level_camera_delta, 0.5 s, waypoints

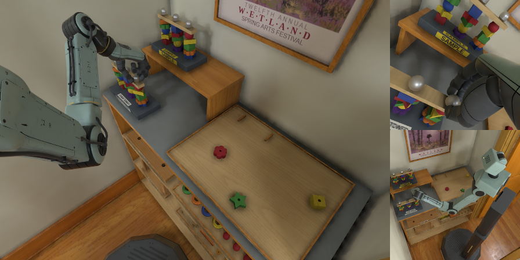R -233 502 697, 2 100 2, 82 -2 57, 18, tips 19 37 148, 31 74 150, 8 74 150, -13 52 68. Base. Camera 678, 0 76 64, 100 0 0

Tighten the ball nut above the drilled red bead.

R500499500500551499485t501510497i499495498m500494497r500500500 B500500500
